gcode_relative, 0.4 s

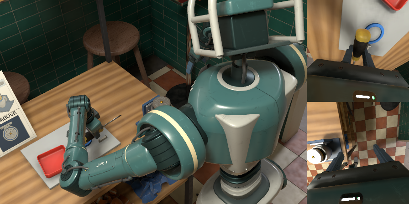R 447 -298 194, 28 3 -96, 8 -100 0, 90. L 529 175 80, 15 -21 -97, 99 8 14, 28. Base. Camera -403 612 1172, 57 -45 -69, -66 -75 -5

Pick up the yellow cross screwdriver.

T2 G91 G1 X3.5 Y-6.3 Z0.8 A-0.6 B1.8 C16.3 S0.3
